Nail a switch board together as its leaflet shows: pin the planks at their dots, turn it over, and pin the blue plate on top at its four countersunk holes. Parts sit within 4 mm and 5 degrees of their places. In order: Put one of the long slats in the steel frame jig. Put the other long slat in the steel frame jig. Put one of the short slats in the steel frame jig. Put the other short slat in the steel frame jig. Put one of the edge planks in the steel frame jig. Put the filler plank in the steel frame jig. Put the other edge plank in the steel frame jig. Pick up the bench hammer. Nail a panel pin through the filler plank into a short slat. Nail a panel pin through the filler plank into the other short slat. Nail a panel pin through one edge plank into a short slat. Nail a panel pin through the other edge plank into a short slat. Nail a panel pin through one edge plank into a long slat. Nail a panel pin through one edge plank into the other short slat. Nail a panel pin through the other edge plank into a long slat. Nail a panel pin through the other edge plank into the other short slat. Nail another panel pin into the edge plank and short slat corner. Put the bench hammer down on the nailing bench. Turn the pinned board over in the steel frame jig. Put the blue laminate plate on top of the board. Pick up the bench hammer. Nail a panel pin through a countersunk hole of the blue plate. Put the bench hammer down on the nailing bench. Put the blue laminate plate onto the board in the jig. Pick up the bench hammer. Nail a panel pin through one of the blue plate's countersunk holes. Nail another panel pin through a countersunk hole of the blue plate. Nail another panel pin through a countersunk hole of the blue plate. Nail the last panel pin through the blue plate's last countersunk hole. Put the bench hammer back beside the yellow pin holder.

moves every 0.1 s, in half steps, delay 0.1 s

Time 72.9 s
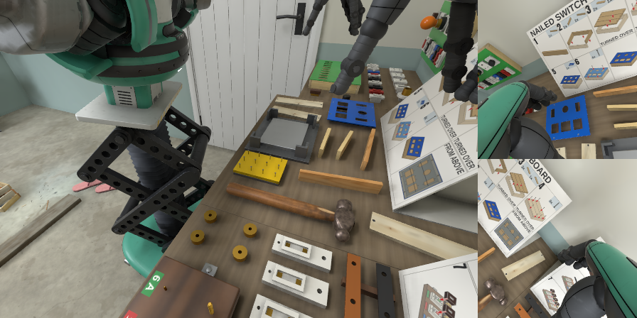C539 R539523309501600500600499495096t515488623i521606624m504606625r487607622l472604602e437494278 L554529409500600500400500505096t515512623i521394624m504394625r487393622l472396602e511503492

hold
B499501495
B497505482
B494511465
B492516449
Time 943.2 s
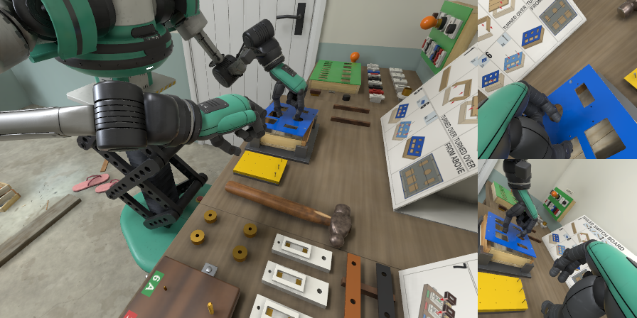C539 R500560338540586530569450552033t515523624i524571626m506571625r490541566l479539559e382531308 L531580397500600500410500545017t515476624i515433625m506455563r490457556l478458551e486573478

L500498500503494499500
hold
hold
hold
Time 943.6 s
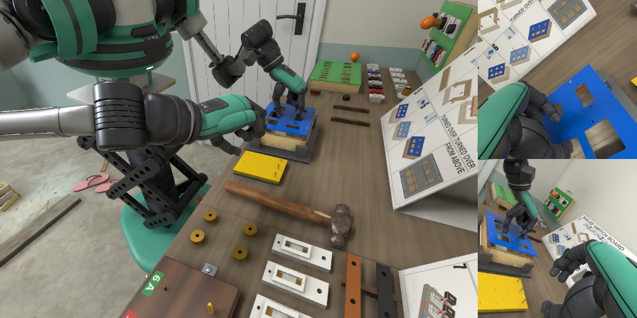C539 R500560338540586530569450552033t515523624i524571626m506571625r490541566l479539559e382531308 L531580397501600501408500538017t515476624i515433625m506455563r490457556l478458551e486573477

L501506498505500498500
L500512496509500495500
L500516496
L499514497503500497500
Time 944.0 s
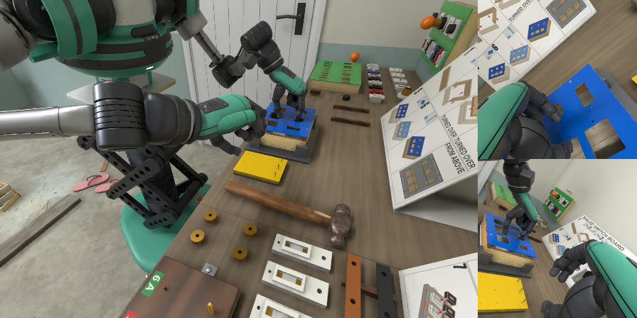C539 R500560338540586530569450552033t515523624i524571626m506571625r490541566l479539559e382531308 L532581397502600504408500538017t515476624i515433625m506455563r490457556l478458551e486573476

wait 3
L500500500t501491498i501508498
Lt500501500i500501500
Li500499500
Lt500502500i500499500
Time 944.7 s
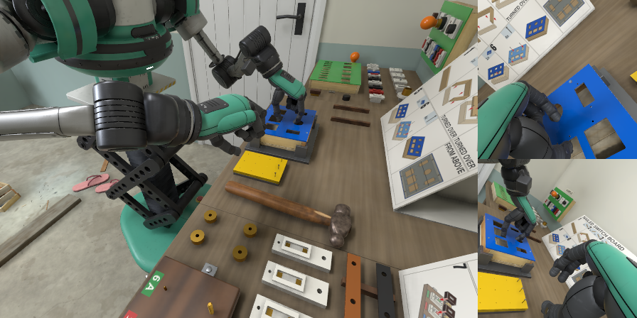C539 R500560338540586530569450552033t515523624i524571626m506571625r490541566l479539559e382531308 L532583397503600505408501538019t515477624i515432625m506455563r490457556l478458551e486573476

Lt500502500i500498500
Lt500502500i500497500
Lt500504500i500495500m500501504r500502504l500501503
Lt500503500m500502507r500501503
Li500497500m500501509r500502507l501502506
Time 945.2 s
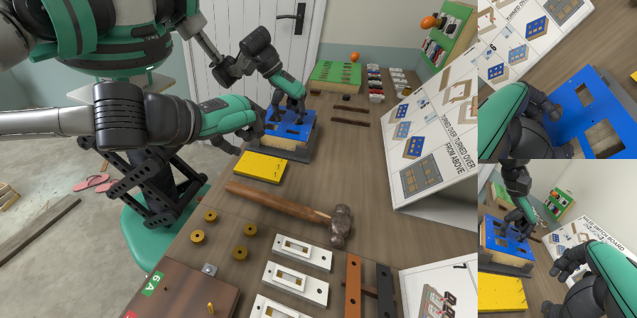C539 R500560338540586530569450552033t515523624i524571626m506571625r490541566l479539559e382531308 L532583397503600505408501538024t515481624i515427625m506456565r490458558l478459552e486573476

Ll500501503
Lm500499504r500500504l500500503
Lr500500502l500500502
Lm500500502r500500502
hold
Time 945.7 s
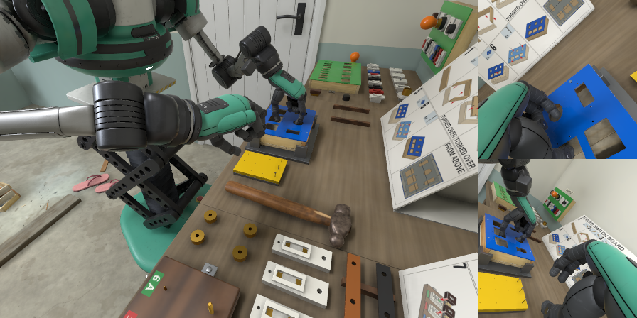C539 R500560338540586530569450552033t515523624i524571626m506571625r490541566l479539559e382531308 L532583397503600505408501538026t515482624i515425625m506456573r490459564l478460558e486573476

Lr500500502l501500501
L500496500
L500480500l500501501
L503460503l500501501
L510438522499500502500
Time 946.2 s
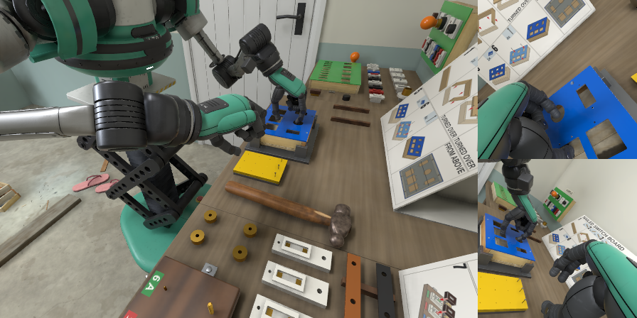C539 R500560338540586530569450552033t515523624i524571626m506571625r490541566l479539559e382531308 L532580397503600505408501538026t515482624i515425625m506457574r490459566l478461559e487573476

L522428545
L533434569497502503500
L540448583494502504500
L539460585
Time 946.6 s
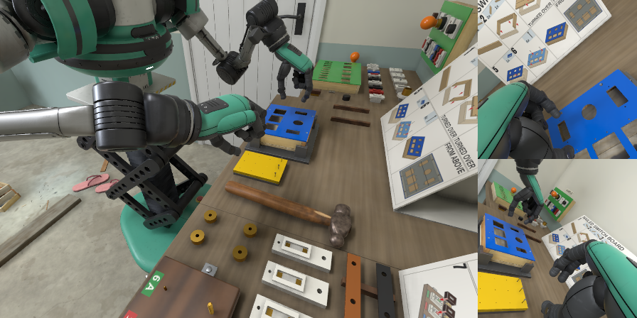C539 R500560338540586530569450552033t515523624i524571626m506571625r490541566l479539559e382531308 L537568406502600504408500539026t515482624i515425625m506457574r490459566l479461560e491570477

L534466576497500503500
L527474558497500503500
L519480541
L512490523
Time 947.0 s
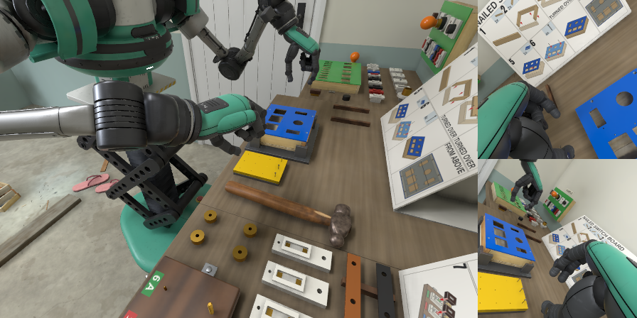C539 R500560338540586530569450552033t515523624i524571626m506571625r490541566l479539559e382531308 L543561420500600500408500539026t515482624i515425625m506457574r490459566l479461560e492569486

L505496509500500500500
hold
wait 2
R502496501501500498500
R505490502502500495500
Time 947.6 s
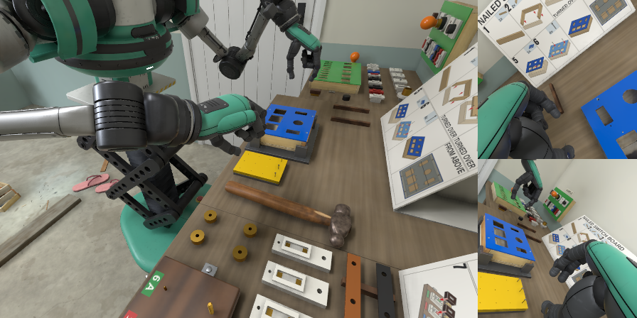C539 R500560338540586530569450552033t515523624i524571626m506571625r490541566l479539559e382531308 L544560422500600500408500539026t515482624i515425625m506457574r490459566l479461560e492568487

R507482505506500492500e500500500
R510474507507500488500e501494498
R515466506508500486500e502490496
R518458504510502482500e501496498
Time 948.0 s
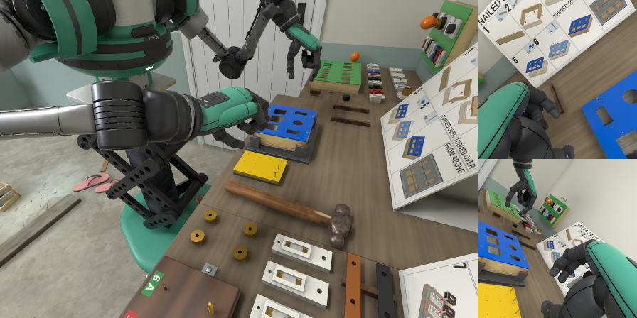C539 R502556339546582534566443550033t515523624i524571626m506571625r490541566l479539559e382531308 L544560422500600500408500539026t515482624i515425625m506457574r490459566l479461560e492568487

R521452503511504479500e503498499
R522448499515506476500e503498499
R525442493515510476500e503496499
R527440488515514476500e503496499
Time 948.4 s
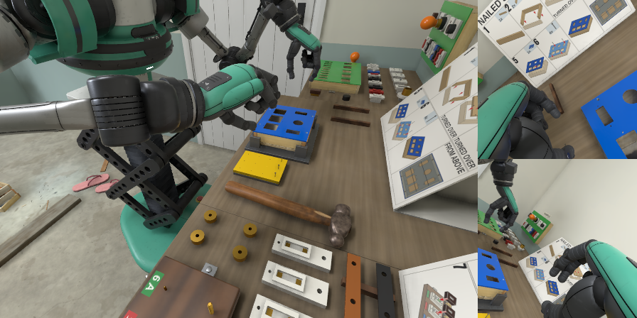C539 R506545339558571539558430542033t515523624i524571626m506571625r490541566l479539559e383530307 L544560422500600500408500539026t515482624i515425625m506457574r490459566l479461560e492568487

R528436482516516474500e501496498
R528438475517520477500e505496498
R530442467516522479500e503496497
R529444463514526482500e505496498
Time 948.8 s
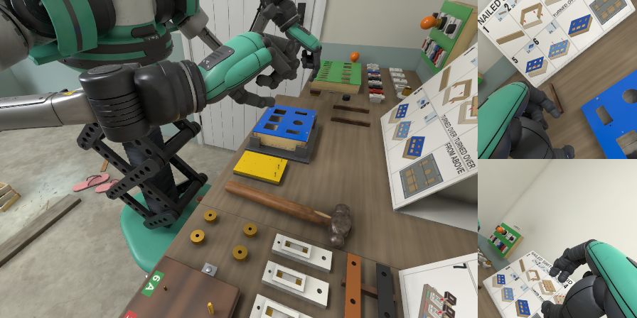C539 R512532335573557538549418528033t515523624i524571626m506571625r490541566l479539559e383529307 L544561422500600500408500539026t515482624i515425625m506457574r490459566l479461560e492568487

R526454455515528487500e503496499
R523462451514530493500e503494499
R522472449513530499500e505494498
R520484450514530504500e505496498
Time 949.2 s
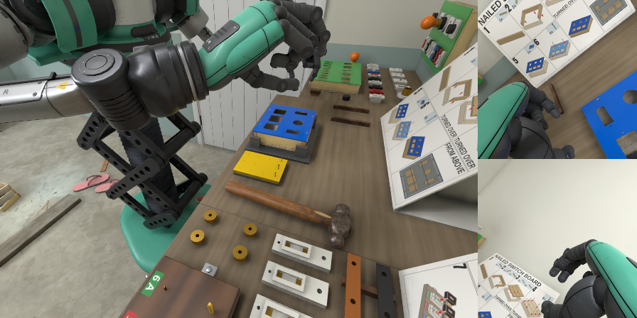C539 R518523325584547527546412510033t515523624i524571626m506571625r490541566l479539559e384527306 L544560422500600500408500539026t515482624i515425625m506457574r490459566l479461560e492568487

R518494453511528509500e505494498
R513506460511524516500
R508516466510518522500
R504522476509512524500e501494498
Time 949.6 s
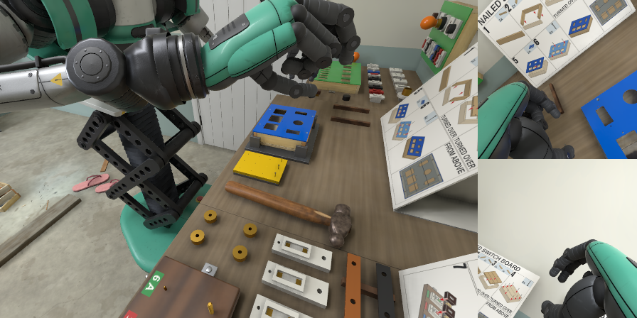C539 R521523316584552517554416494033t515523624i524571626m506571625r490541566l479539559e384526306 L544560422500600500408500539026t515482624i515425625m506457574r490459566l479461560e492568487

R500528485506508527500e503498499
R499554493499502537500e512506499
R500580496485496548500e525516498
R498598504474484554500
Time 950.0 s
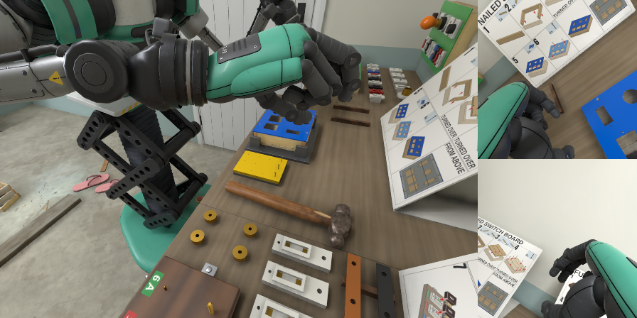C539 R521532313571569514571430489033t515523624i524571626m506571625r490541566l479539559e385525306 L544560422500600500408500539026t515482624i515425625m506457574r490459566l479461560e492568487

R495600517470472553500
R486590531470460548500
R479574543472452544500e546518500
R473558552474446539500e546510500
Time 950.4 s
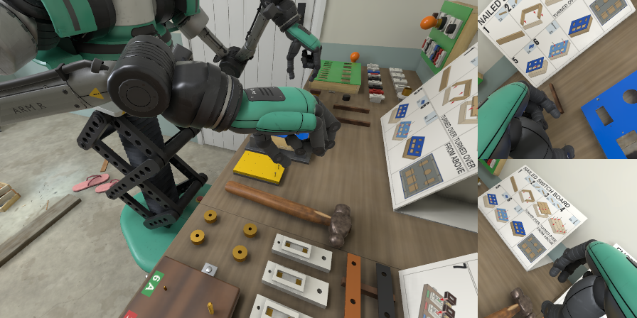C539 R518553317539592510590460518033t515523624i524571626m506571625r490541566l479539559e394531305 L544560422500600500408500539026t515482624i515425625m506457574r490459566l479461560e492568487

R470544553479442532500e548508501
R469532550484440526500e545508502
R469522545487442520500e542506503
R471512542489446515500e538502503
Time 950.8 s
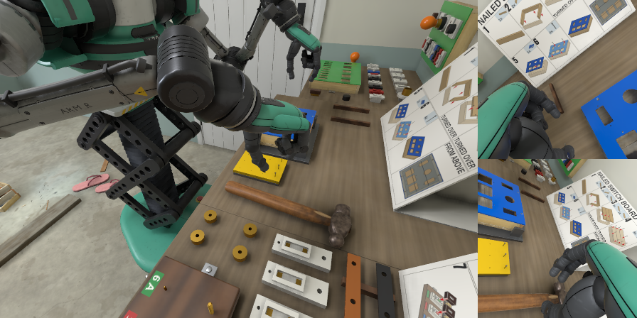C539 R511561327515599507580483557033t515523624i524571626m506571625r490541566l479539559e403533306 L544561422500600500408500539026t515482624i515425625m506457574r490459566l479461560e492568487

R473506536493450512500e533502504
R476502529496456509500e529500504
R480502522497464507500e524500504
R484500517498472505500e519498502
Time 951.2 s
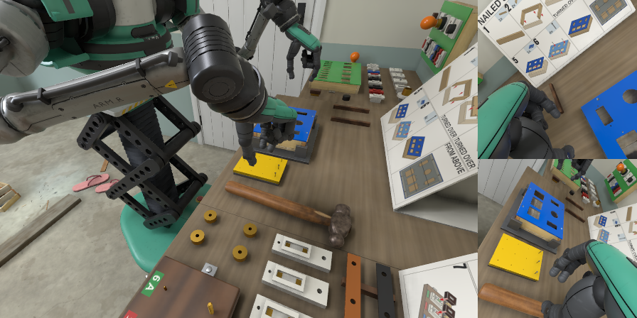C539 R506563334506600505558492581033t515523624i524571626m506571625r490541566l479539559e410533306 L544560422500600500408500539026t515482624i515425625m506457574r490459566l479461560e492568487

R488498512498480504500
R493498506501488503500
hold
R500500500
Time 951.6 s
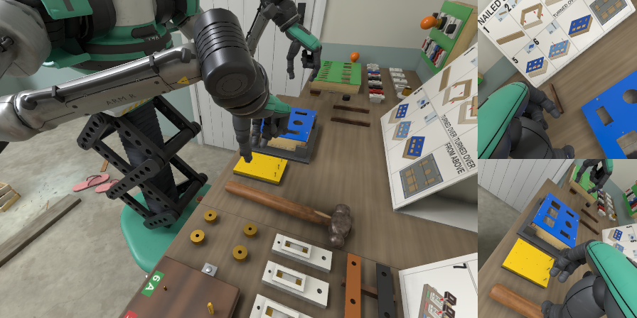C539 R504563336503600505547494588033t515523624i524571626m506571625r490541566l479539559e412533307 L544560422500600500408500539026t515482624i515425625m506457574r490459566l479461560e492568487

hold
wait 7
Rt500495501i500506501m500503500r500499501
Rt500484502i499518502m500512502r500498516l501497507
Rt500473501i498524501m499522502r498512541l500501529
